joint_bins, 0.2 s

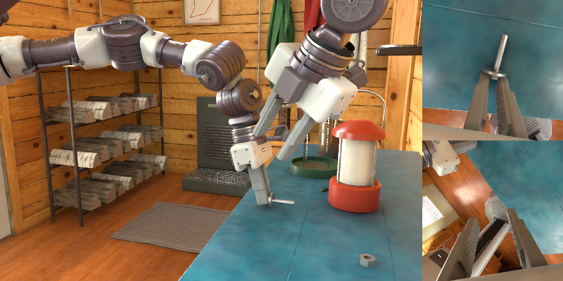R joints -47 140 38 77 -60 66 113, 525 -287 924, -14 52 -85, 25 -81 -53, 42. L joints 102 -12 -118 52 -55 22 112, 631 -117 751, 17 -21 -96, -77 -63 0, 13. Torso joints 529. Camera 220 -740 1052, 41 89 -22, 91 -42 -1

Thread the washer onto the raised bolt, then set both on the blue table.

128 128 128 128 128 128 128 104 128 127 128 127 128 129 128 74 128
